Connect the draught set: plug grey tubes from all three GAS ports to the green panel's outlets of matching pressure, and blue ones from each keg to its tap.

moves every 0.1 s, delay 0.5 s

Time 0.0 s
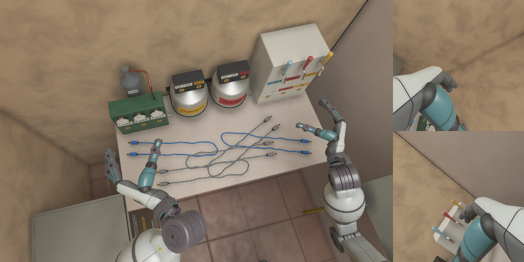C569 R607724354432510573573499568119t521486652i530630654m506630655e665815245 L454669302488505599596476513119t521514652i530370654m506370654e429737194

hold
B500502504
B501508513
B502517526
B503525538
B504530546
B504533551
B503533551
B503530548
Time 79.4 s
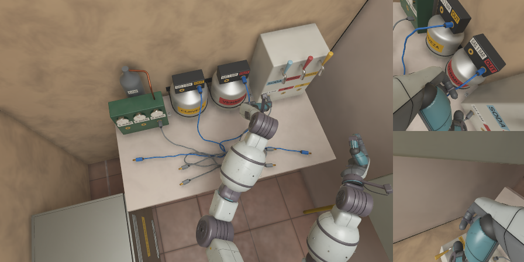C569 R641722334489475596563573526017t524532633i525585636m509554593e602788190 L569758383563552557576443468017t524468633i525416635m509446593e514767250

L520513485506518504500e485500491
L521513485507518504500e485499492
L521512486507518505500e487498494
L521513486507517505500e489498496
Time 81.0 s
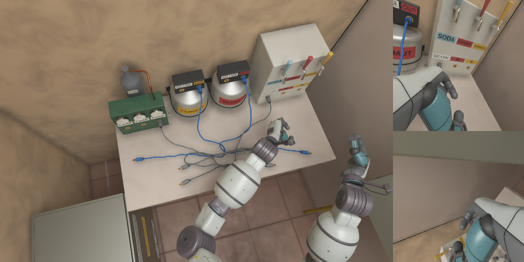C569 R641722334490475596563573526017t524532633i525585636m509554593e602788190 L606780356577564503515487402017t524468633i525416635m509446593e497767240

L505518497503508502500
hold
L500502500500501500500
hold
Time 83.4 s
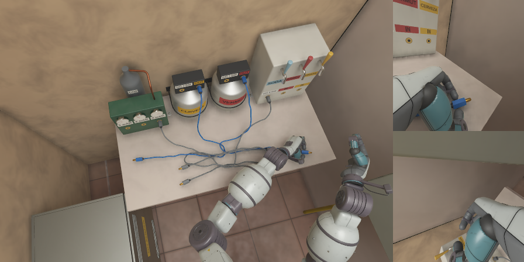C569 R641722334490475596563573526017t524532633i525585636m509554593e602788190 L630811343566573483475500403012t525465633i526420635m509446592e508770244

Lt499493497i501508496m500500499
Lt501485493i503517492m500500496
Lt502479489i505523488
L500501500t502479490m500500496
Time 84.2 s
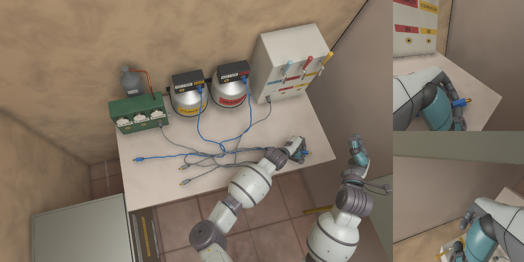C569 R641722334490475596563573526017t524532633i525585636m509554593e602788190 L630811343566573483475500403005t525461632i527426634m509446591e508770244

L498477499490485491500t503487494i502511496m500500496e502510488
L498478504490485492500t503486493i502511495m500500496
L496485510491485492500t504484492i501513494m500500496
L495492515491485492500t505481490i502515492m500499497
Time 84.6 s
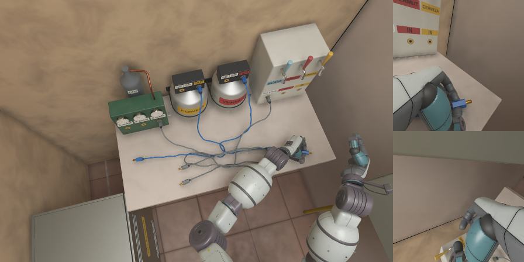C569 R641722334490475596563573526017t524532633i525585636m509554593e602788191 L630808343567572483477498403004t523461633i527429633m509445586e508770243

L494496518490484492500t505479489i503517491
L494496518490484492500t506477488i503519489
L493498518490484492500
L494500517491485492500
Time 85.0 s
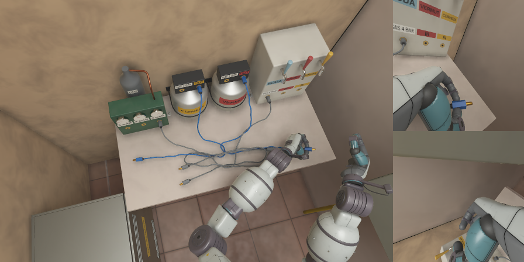C569 R641721334489475596563573526017t524532633i525585636m509554593e602788190 L629797344577562489496488401004t522461634i528429634m509445581e509773239

L494500517491485492500
L494500517491484492500
L495500517490484492500
L495501516490484492500e520505498
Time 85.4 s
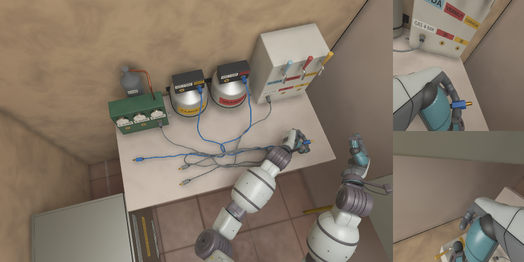C569 R641722334490475596563573526017t524532633i525585636m509554593e602788190 L627794351586552499515473405004t521460633i527429634m509444578e515778236

L496500516491484492500e510499504
L495501516491484492500e506496507
L495500516490485492500e503494510
L495501516490485492500t505480490i503517491e499491513
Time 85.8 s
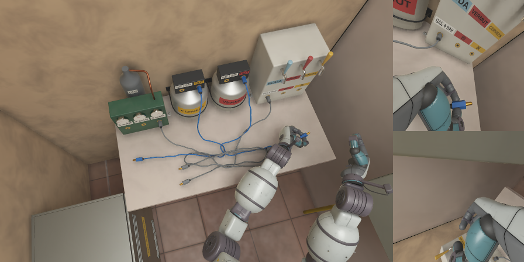C569 R641722334490475596563573526017t524532633i525585636m509554593e602788190 L625793359590542511530458415004t521460633i527429634m509444578e523781234

L495500517490484493500t505478488i504519489e499491514
L495500517490484493500t505480490i503517491e502490514
L497501516490485492500t505482491i501515492e505492513
L496500517491485492500t506480490i502517491e512494510
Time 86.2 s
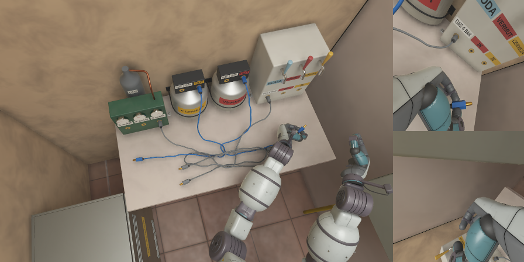C569 R641722334490475596563573526017t524532633i525585636m509554593e602788190 L623793366590534526542443430004t521460633i527429634m509444578e528781235

L496501517490484492500i501516491e520497507
L496500517490484492500t507485493i496511494m500500499
L497500517490484492500t508483492i499514492
L496501518490485492500t508480490i503516490
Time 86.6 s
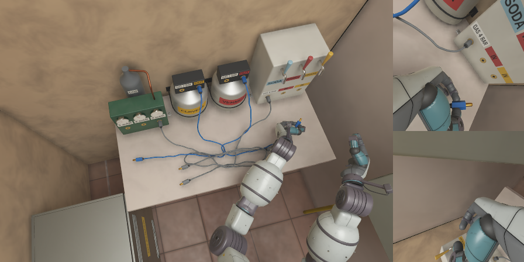C569 R641722334490475596563573526017t524532633i525585636m509554593e602788190 L621793374586528541548429449003t520460633i528430634m509444578e528778240

L496500520490485492500t508477488i503518488m500500501
L495501521490484492500i500518489
L496502521490484492500
L496501522491484493500t507478489e522484517
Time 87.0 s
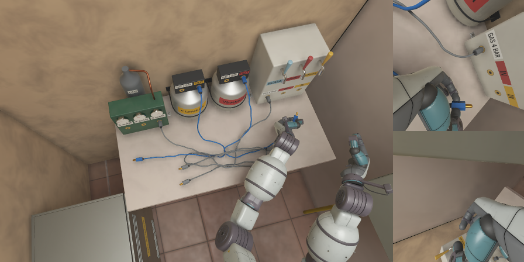C569 R641722334490475596563573526017t524532633i525585636m509554593e602788190 L619793381579525556547417470003t519460633i527430634m509444578e535776244

L495501524491484493500
L494502526491486493500
L494504524494491496500
L495504521
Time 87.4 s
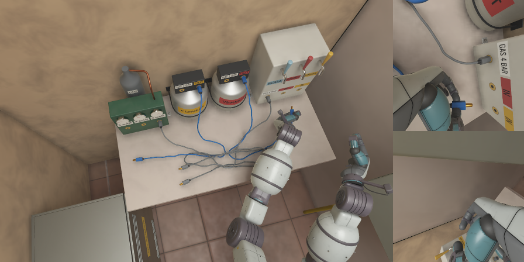C569 R641722334490475596563573526017t524532633i525585636m509554593e602788190 L616793390569525568541409492003t520460633i528430634m509444578e546773248

L496503512499499500500
hold
L500499500t507479490i504517490
Lt506483492i503514492m500499498
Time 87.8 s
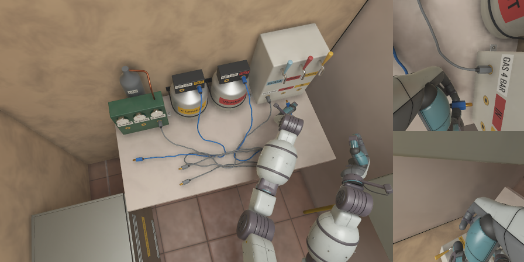C569 R641722334490475596563573526017t524532633i525585636m509554593e602788190 L614794400556527578530405512003t521460633i527430634m509444579e554766255

Lt506487495i502510495m500499497
Lt505490496i501508496m500500498
Lt505490496m500501500
Li501508496m500501502
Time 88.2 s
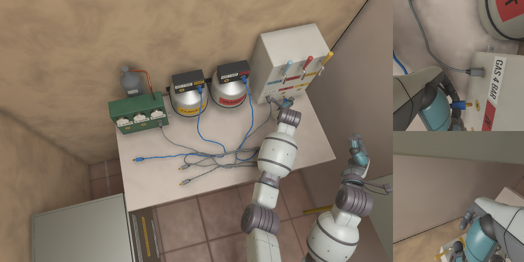C569 R641722334490475596563573526017t524532633i525585636m509554593e602788190 L612795406554529579528405515003t521460633i527430634m509444579e557760259

hold
hold
hold
hold
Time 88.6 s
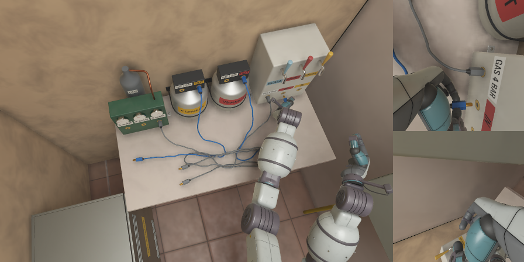C569 R641722334490475596563573526017t524532633i525585636m509554593e602788190 L613795406554529579528405515005t521461633i528430634m509443576e557760259

L499500503499503500500
L498499506497506499500
L497497508496507499500t504488495i502509496
L498498507496507499500
L500501506t503487495
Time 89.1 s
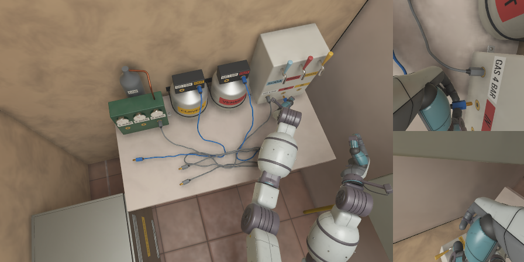C569 R641722334490475596563573526017t524532633i525585636m509554593e602788190 L613795406554529579528405515005t522461634i527429634m509444578e557760259

L501502506t504485494i502511495
L500502505t504483492i502513493
L498499505500501499500t505481491i502516492
L497499504t505479490i502518491
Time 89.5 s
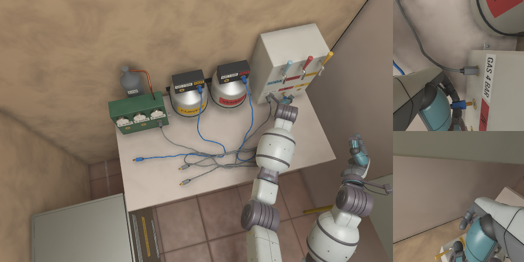C569 R641722334490475596563573526017t524532633i525585636m509554593e602788190 L612794408560531574528406517004t522461634i528430634m509444578e556757263

L497499505500500499500t505477488i502519489
Lt506476487i503520488
Li504521488
Lt507476488
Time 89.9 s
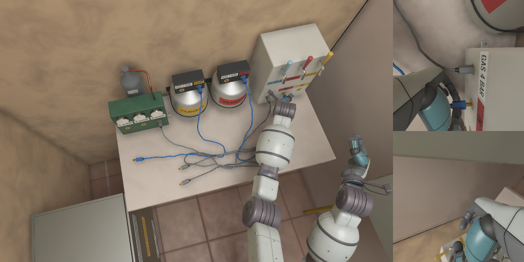C569 R642722334490475596563573526017t524532633i525585636m509554593e602788190 L612795410562531572528406517004t521461633i529430634m509444578e557753265

L499499503500501500500
hold
hold
L499499505500501500500
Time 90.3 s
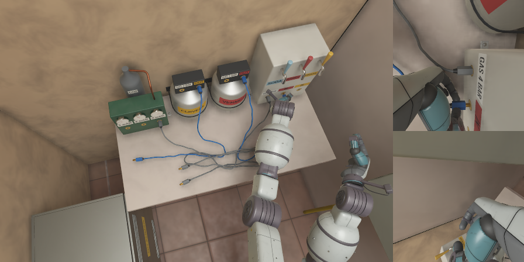C569 R642722334490475596563573526017t524532633i525585636m509554593e602788190 L612795411562531573527405518003t520460633i528429634m509444578e557752266

L498499508500501499500
L497498510499501499500
L497497512
L497498512499501500500
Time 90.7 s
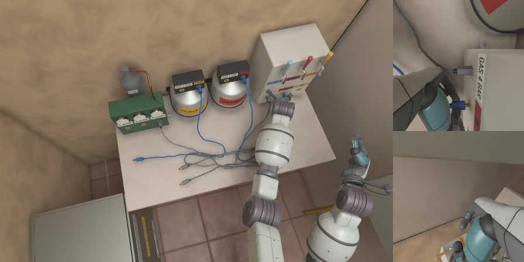C569 R641721334490475596563573526017t524532633i525585636m509554593e602788190 L612795411561531573527405518003t520460633i527429635m509444578e557752266

L497498511
L497497511499502500500
hold
hold
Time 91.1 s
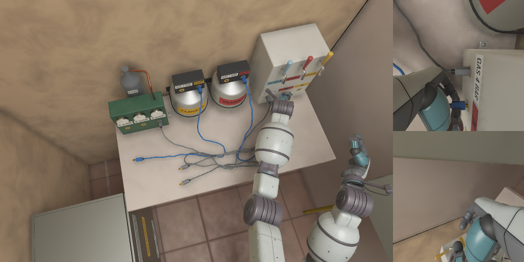C569 R642721334490475596563573526017t524532633i525585636m509554593e602788190 L611795412561531573525405519003t519459633i527429635m509444578e558750267

hold
hold
L496497511
L498496512e497483511
